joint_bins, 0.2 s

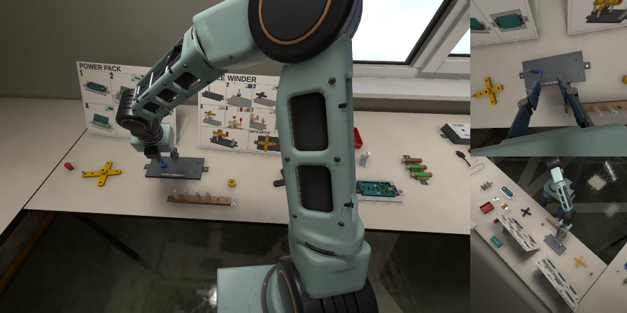R joints -5 30 49 111 -54 42 -92, 445 335 913, 34 8 -94, -1 -100 -9, 44. Torso joints 295. Base. Camera -3 130 1427, 65 -4 -76, -6 -100 0

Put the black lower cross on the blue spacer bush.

140 113 130 142 144 125 142 81 128 128 128 128
